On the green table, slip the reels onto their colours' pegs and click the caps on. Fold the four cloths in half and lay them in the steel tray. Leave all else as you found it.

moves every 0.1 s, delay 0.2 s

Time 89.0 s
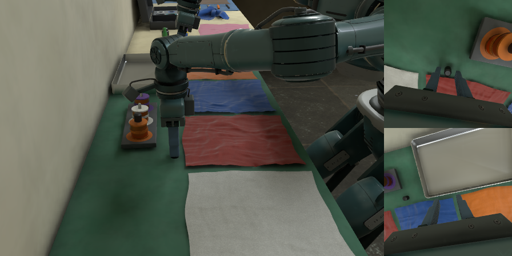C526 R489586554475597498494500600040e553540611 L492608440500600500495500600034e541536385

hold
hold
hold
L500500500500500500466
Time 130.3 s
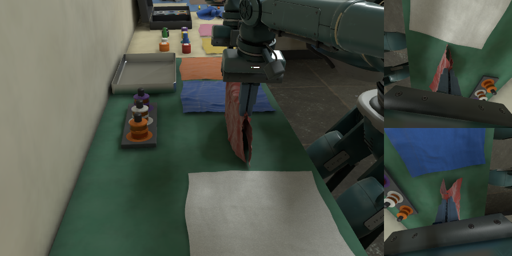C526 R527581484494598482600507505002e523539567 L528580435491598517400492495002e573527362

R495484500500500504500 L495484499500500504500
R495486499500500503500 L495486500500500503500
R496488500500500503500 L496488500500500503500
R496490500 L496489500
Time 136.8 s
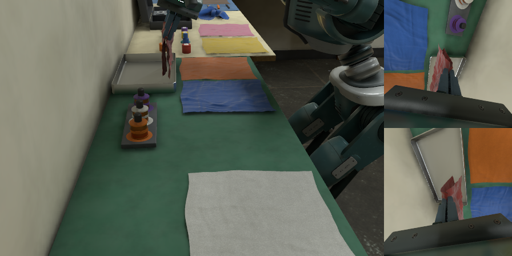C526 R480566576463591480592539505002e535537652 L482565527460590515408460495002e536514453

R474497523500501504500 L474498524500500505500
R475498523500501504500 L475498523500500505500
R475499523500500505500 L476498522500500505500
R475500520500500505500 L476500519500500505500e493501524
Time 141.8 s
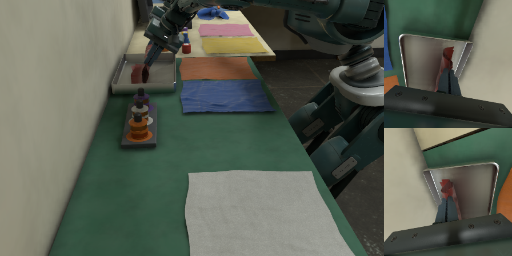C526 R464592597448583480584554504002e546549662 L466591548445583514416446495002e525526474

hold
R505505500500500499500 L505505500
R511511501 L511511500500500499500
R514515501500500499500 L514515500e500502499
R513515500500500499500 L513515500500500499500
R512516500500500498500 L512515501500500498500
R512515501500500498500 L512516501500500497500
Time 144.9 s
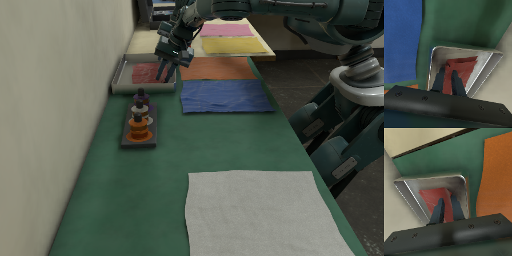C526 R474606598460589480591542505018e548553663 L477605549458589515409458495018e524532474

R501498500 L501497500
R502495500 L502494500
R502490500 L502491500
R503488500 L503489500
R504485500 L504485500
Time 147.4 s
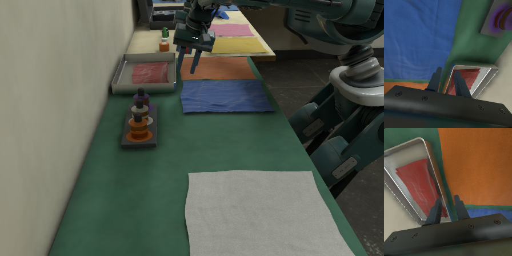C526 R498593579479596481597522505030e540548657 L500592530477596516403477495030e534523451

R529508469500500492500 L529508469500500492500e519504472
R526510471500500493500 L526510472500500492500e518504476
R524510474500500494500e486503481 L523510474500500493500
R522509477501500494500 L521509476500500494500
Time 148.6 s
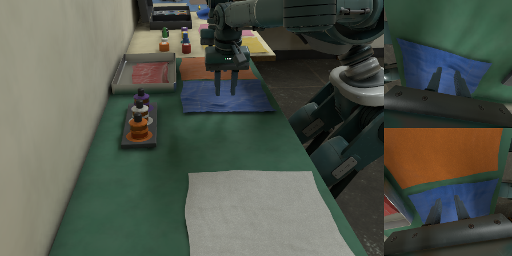C526 R523601552502598483600499505030e526553637 L525600503499598517400500495030e554529426

hold
hold
hold
R500502500 L500501500
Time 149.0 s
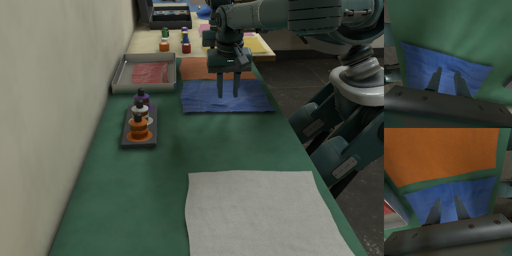C526 R524601551502598483600499505030e526554636 L525600502500598517400501495030e555530426

R500504500 L500503500
R500506500 L500507500
R500508500 L499509500
R500511500 L499512500
R501512500 L499513500
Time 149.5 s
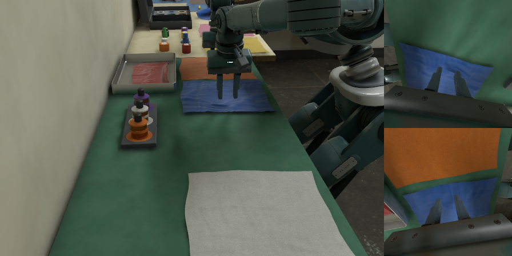C526 R524603551502598483600499505030e526555636 L525602502500598517400501495030e554531426

R500512500 L500512500
R500510501 L499510500
R500508501 L499509500
R500506500 L499507500
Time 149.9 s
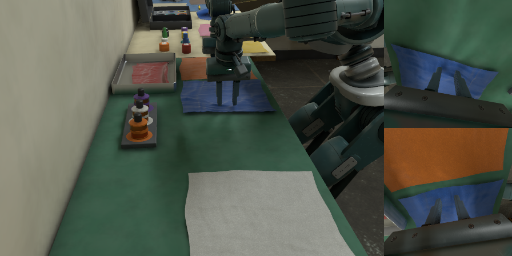C526 R524608551502598483600499505030e527557636 L525607502500598517400501495030e553533426

R501505499 L500505500
L500503500
R501501500
R500502500500500499500
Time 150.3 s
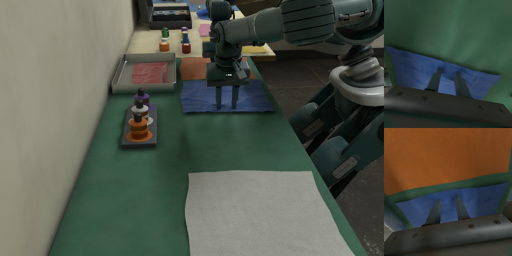C526 R524610552502598482600499505030e527558636 L525609502500598517400501495030e553534427

L501502500500500500503
hold
hold
L499502500500500499497
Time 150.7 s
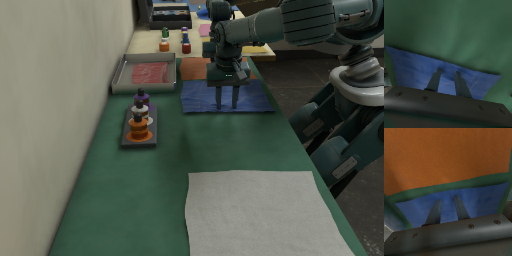C526 R524610552502598482600499505030e527558636 L525609502499598517400500495033e553534426

hold
hold
hold
R502501500500500500494 L502502500500500500494
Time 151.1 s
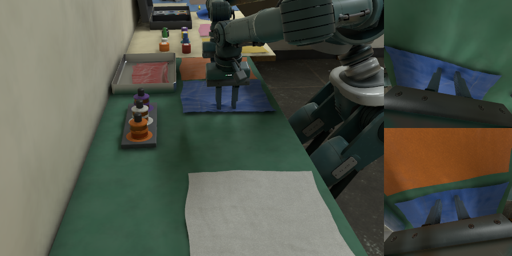C526 R524610552502598482600499505030e527558636 L525609502500599517400501495030e553534427

R503501500500500500490 L504502500500500500490
R504502500 L505501500500500499500e501497499
R504501500500500499490 L505501500500500499495
R504501500 L504501500
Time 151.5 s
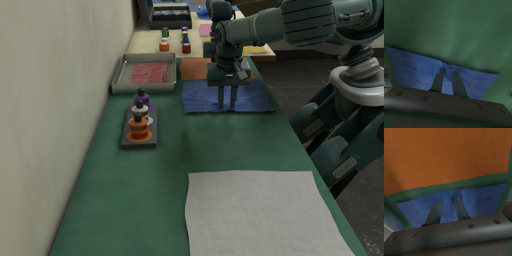C526 R525610552501598482600500505030e527558637 L525609502499598517400500495020e553534426

R504502500500500499490 L504501500500500499496
R504502500500500499490 L504502500
R504501501500500499490 L504501500500500499497
R504502501500500500497 L504501500
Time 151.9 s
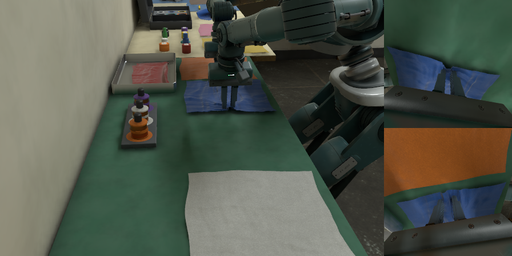C526 R526610552502598482600499505012e527559637 L526610502499599517400500495012e553533426

R504502500500500500497 L504501500500500499497
R504501500 L504501500
R503502501 L503502500
L503502500500500500500
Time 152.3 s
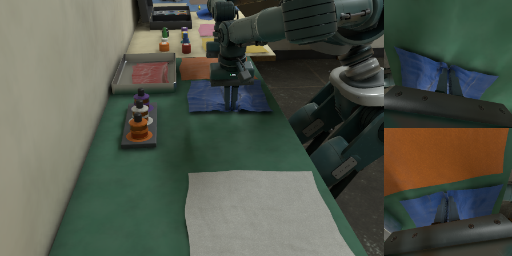C526 R528610552502598482600499505004e527559637 L528610503500598517400501495006e554533426

hold
L502501500500500499508
R501502500501500499495 L502501500500500499490
hold
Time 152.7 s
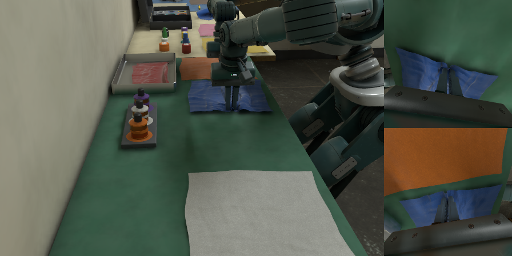C526 R528610552502598482600499505004e528559637 L528609503500598517400501495006e554533426

hold
hold
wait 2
R502500501
R502499501 L500499499
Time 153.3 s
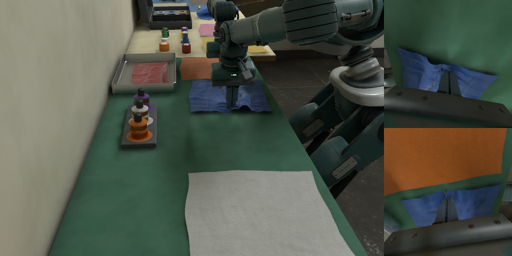C526 R528610552502598483600499505002e527559636 L528609503500598517400501495001e554534426

R500497501500500500500 L500497499
R499495500 L500495499
R499492500 L500493500
R500491500 L500491500
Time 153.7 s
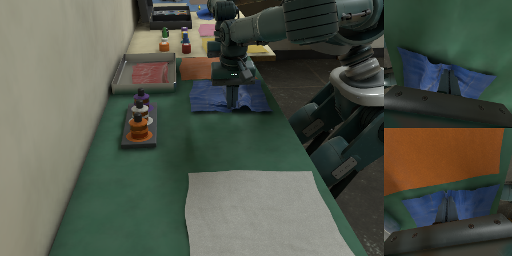C526 R528609552502598482600498505002e527558637 L528608503500598518400501495001e554533426

R500489501 L500489500
R500489501 L500488499
R500488500 L500488500
R500489500 L500489500
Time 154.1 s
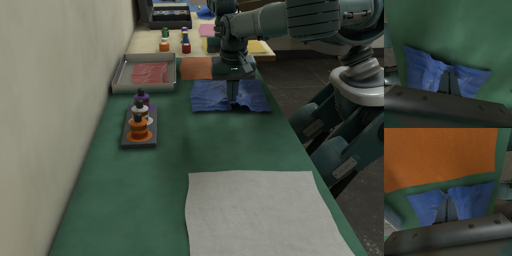C526 R528605552502598482600499505002e527556637 L528604503500598518400501495001e555531425

R500493500 L500493499
hold
hold
R500500501
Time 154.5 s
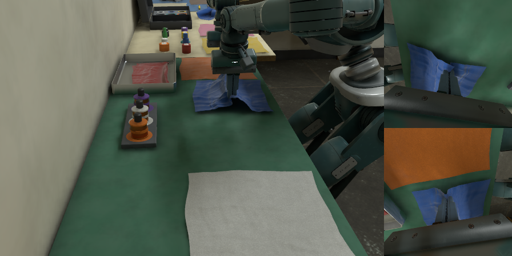C526 R528602552502598482600499505002e526555636 L528601503500598518400501495001e556530425

hold
R500499501 L500499500
R500497500 L500497500
R500494500 L500494500
R500492500500500501500 L500492499
R499489500 L500489499500500501500
R499486500500500501500 L500486500
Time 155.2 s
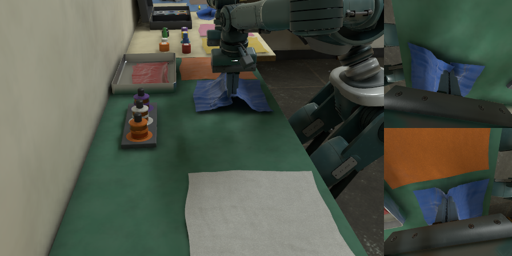C526 R528600552502598482600499505002e526554636 L528599503500598518400501495001e556530425

R499483501 L500483500499500501500e503488499
R499481501500500501500 L501480500499500501500
R499478500500500502500 L500478500499500502500
R498477500500500502500 L499478499500500502500
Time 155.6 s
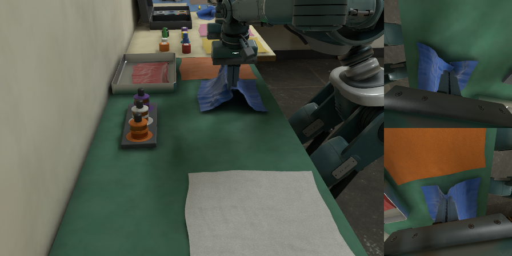C526 R528593552501598482600500505002e525550636 L528592503498599517400499495001e557526425

R497477500500500503500 L498478499500500503500
R495479500500500503500 L496478500500500503500
R494480500500500504500 L495479500499500504500
R494482500501500504500 L494481499499500504500
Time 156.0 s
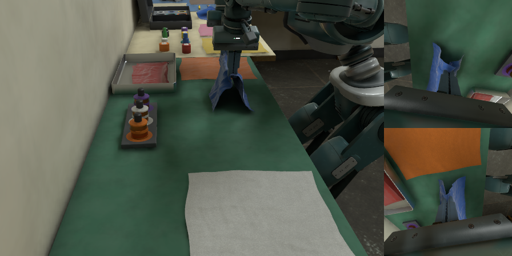C526 R527585552497598482600504505002e524545635 L528584503495598517400496495001e560523424

R493483500500500504500 L493483499500500504500
R493485500500500504500 L492485499500500504500
R493487501500500504500e500489499 L493487500500500504500
R494488500500500504500e500490499 L494488500499500503500
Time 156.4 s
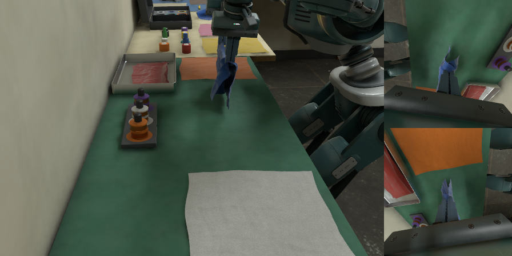C526 R524577551492598481599509505002e524541635 L525576502489598517401490495001e561520424

R495490500500500503500e500492499 L495490499500500503500
R496492500500500503500e500495500 L495492499500500503500
R496493500e500495499 L496492499
R497494500 L497494500499500502500
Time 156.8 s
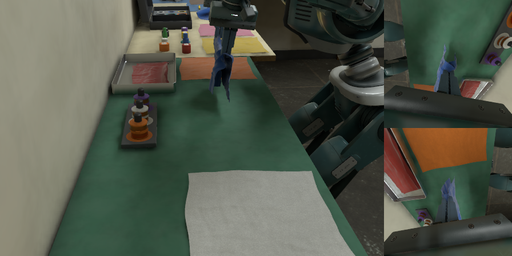C526 R521573551487597481599514505002e524537634 L523571502485597517401485495001e561519424

R498496501500500501500 L498496500
R499498501
hold
L500500500
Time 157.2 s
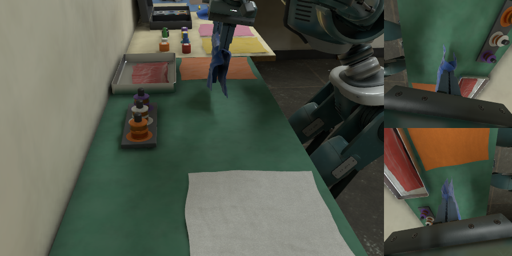C526 R520570551485597481599516505002e524536634 L522569502482597516402483495001e561518424

R500500500
hold
hold
hold
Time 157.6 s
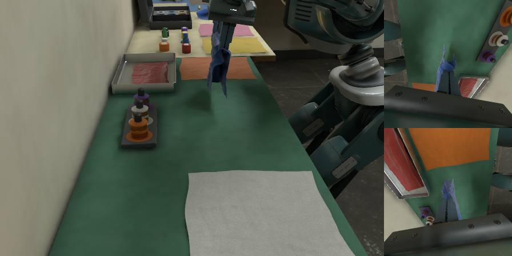C526 R520570551485597481598516505002e524536634 L522569502482597516402483495001e561518425

hold
hold
hold
hold
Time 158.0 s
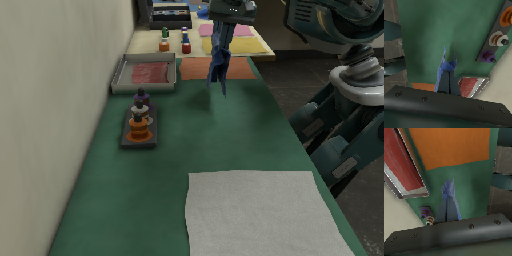C526 R520570551485597481599516505002e524536634 L522569502482597516402483495001e561518425

hold
hold
hold
hold
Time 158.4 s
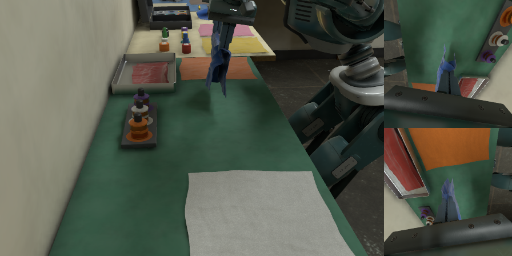C526 R520570551485597481599516505002e524536634 L522569502482597516402483495001e561518425

R499500501 L498500500
R497499503 L497499502
R494499505500500501500 L495499504500500501500
R492499507 L492499506
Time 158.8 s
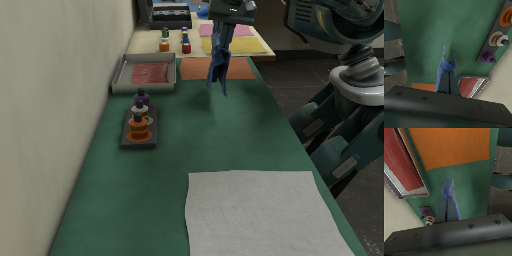C526 R520570551485597481598516505002e524536635 L521569502482597516402483495001e561517425

R489499509500500502500 L489499508500499502500
R486499511 L486499510
R483498513501500503500 L483498512500500503500
R480498515501500503500 L480498514500500503500e486492516
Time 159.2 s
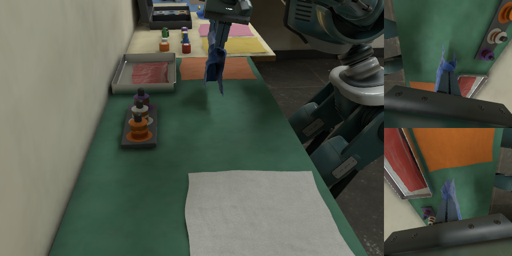C526 R516570554483597481598518505002e526537638 L518568505480597516402481495001e557516428

R478497517500500503500 L478498517500500503500
R475497520500500503500 L475497519499500503500
R473496521500500504500 L473496520499500504500
R472497522500500504500 L471497521500500504500
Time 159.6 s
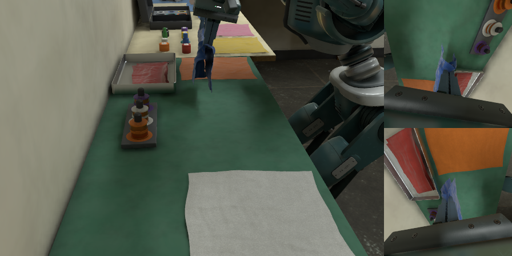C526 R506569562479596481597522506002e529537644 L508567513477596516403477495001e550514435

R472497522500500504500 L471497521500500504500
R471497523500500504500 L471497522500500505500
R471497523500501504500 L471497522500500505500
R471497522500501504500 L471497521500500504500
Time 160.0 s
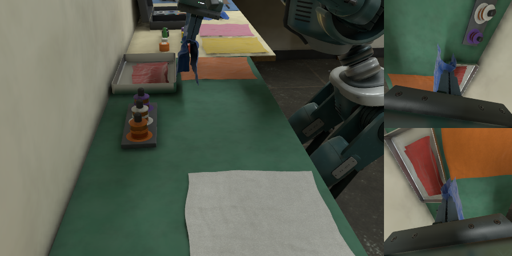C526 R496567569474595481596527506002e533538649 L497566521472595516404472495001e542512444

R471497522500500504500 L471497521500500504500
R472496522500500504500 L471497521499500504500e487496527
R472496522500500505500 L470497522499500504500
R472496522500500505500 L471496521500500505500
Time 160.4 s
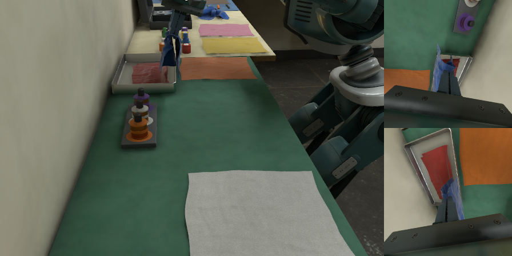C526 R484566579469593480595532505002e535539652 L485565530467593516406467495001e536512455

R471497522500500504500 L471497521500499505500
R471497522500500504500 L471497521500499504500
R472498520500501504500 L471498519500500504500
R473499518500501504500 L472499516500500504500
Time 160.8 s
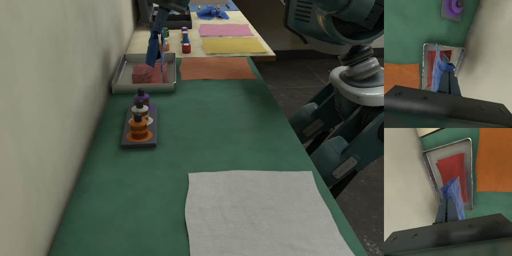C526 R472565588464591480592538505002e536539654 L473564539462591515408462495001e531512467

R474501514500500503500 L473501513500500504500
R475503511500500503500 L474503510500500504500
R476505507501500503500 L475505506499500503500
R477506505501500503500 L477506504499500503500
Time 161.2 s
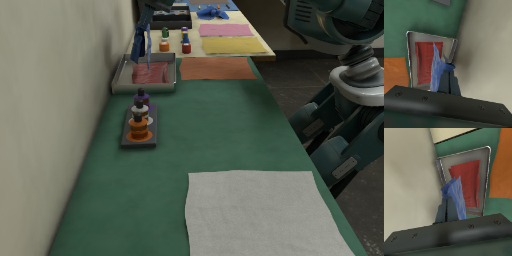C526 R460565594460589479591542505002e535540653 L462564545457589516410457495001e528515476

R481507504500500503500 L480508503500500503500
R484508503 L483509501
R489510502 L488510500
R492512501500501501500 L491511500500500501500
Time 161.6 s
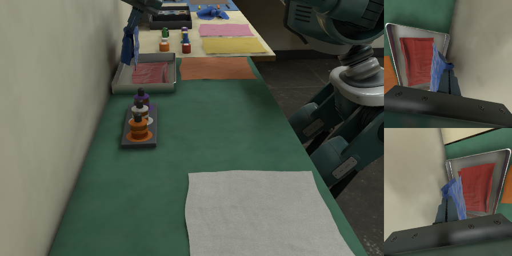C526 R451568596456588479589545505002e533541650 L453567547454588515411454496001e526519481

R495512500 L494512499
R497510500 L496511499
R498508500e501499501 L498509499
R498507501 L498507499
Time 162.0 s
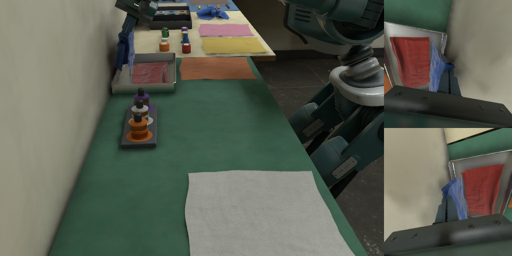C526 R448572596455587479589546504002e533543649 L450571548453587516412453496001e525522483

R498504500 L499505499
R499504500
L500501499
hold
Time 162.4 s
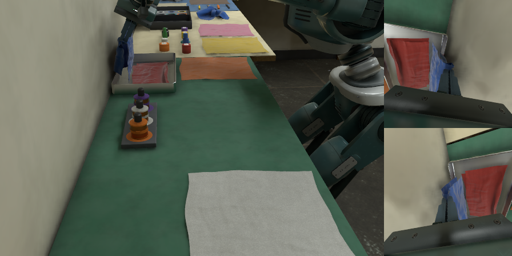C526 R447575596455587480589546504002e533543649 L449574547453587516412453496001e524523483

hold
hold
hold
hold
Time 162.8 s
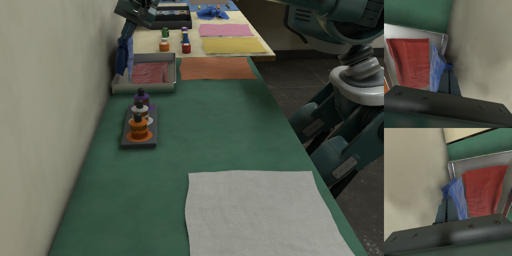C526 R447575596455587480589546504002e533543649 L449574547453587516412453495001e524523483

hold
hold
hold
hold
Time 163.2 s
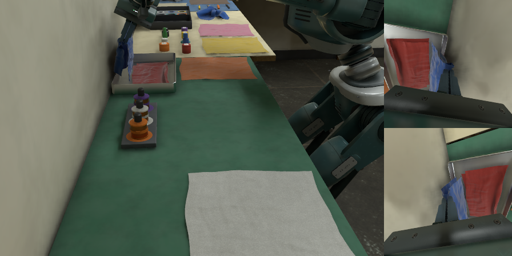C526 R447575596455587479589546504002e533543649 L449574547453587516412453495001e524523483

R498503501500500501500 L498504500499499501500
R497507500500500502500 L497507500499499502500
R500510501501500502500 L500510500499500503500
R505510501501500503500 L505510499500500503500
R509509501500500503500 L509510499500500503500
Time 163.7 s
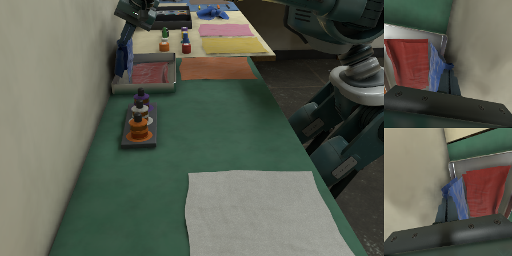C526 R447578596454586480588548505002e533545649 L448576548451586515413451495001e524524483

R512509501500500502500 L512509500500500502500
R515510501500500502500 L514509501500500502500
R517510501500500502500 L516509500500500502500
R517511502 L518511500
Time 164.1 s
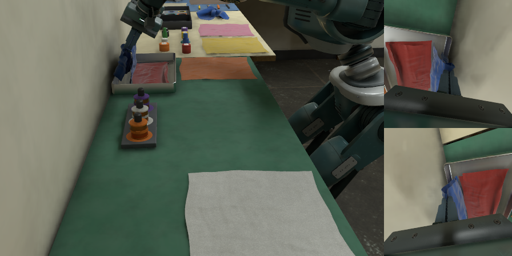C526 R453582596450584479585552505002e537547654 L454581548448584515415448495001e525524479

R517512502 L518511500
R517513502500501500500 L517512501e502495497
R517514502 L516513500e501497498
R516513501 L516513500
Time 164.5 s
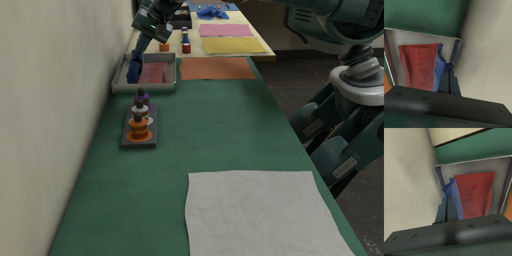C526 R459586597450584479585552505002e542549659 L460585548447584515415447495001e525523476

R515513501 L515514500
R515514501500500499500 L515514500
R514515502500500498500 L514514500499500499500
R514515501501500498500 L514514500499500498500
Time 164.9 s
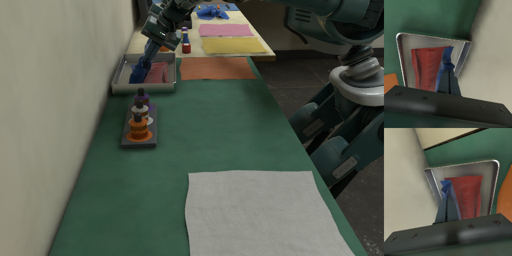C526 R465592597450584479585552504002e546551662 L467591548447584515415447495001e525523475

R513514501501500498500 L513514500500500497500
R513514501500500497500 L513514500500499497500
R512514501500500497500 L512514500500500497500
R511514502501500497500 L511514501500500497500
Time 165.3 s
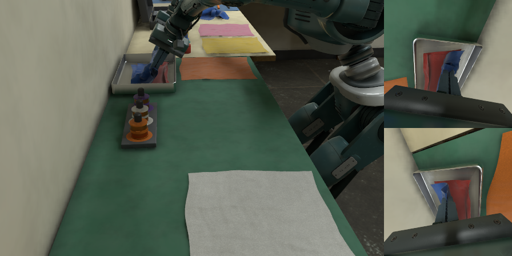C526 R471598597453586479587549505002e548552664 L472597548450585515413450495001e525525474

R510513501501500497500 L510512500500500497500
R508510501500500496500 L509510500499500496500
R506508501500500496500 L507508500499500496500
R505506501500500497500 L505506500500500497500
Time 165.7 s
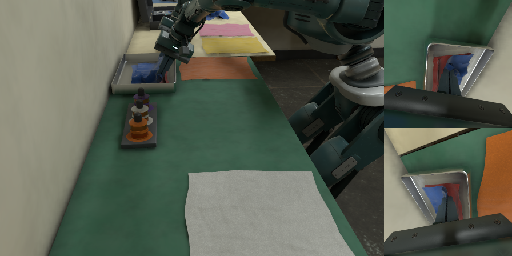C526 R475603598457588480589545505002e550553664 L477602549454588515411454495001e525527474

R504504500501500497500 L504504500500500498500
R502502500 L502502499
L500501500500500499500
R500500501
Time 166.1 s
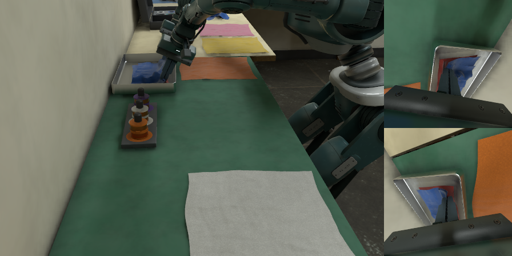C526 R477605598460590480591541505002e550554664 L478604549457589515410457496001e525528474

hold
hold
R498499500 L498498499
R495498500500501500510 L496497499499499500510
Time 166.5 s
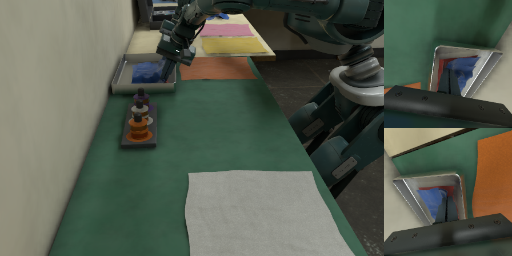C526 R477605598460590480591542505002e550554664 L478604549458589516409458495001e525529474

R495497500500501500508 L495497499499499500508
R496498500500500500515 L496498500500500500516
hold
R499499500 L499500500
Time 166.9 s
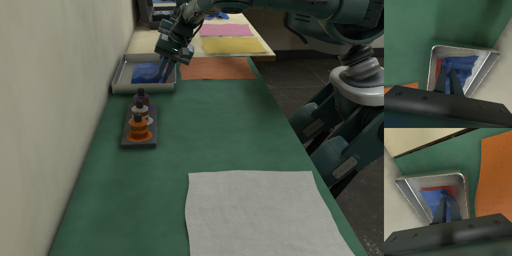C526 R475604598460590480591541505015e549554663 L476603549458589515409458495012e525528474

hold
hold
R501498500 L501497500
R502495500 L502494500
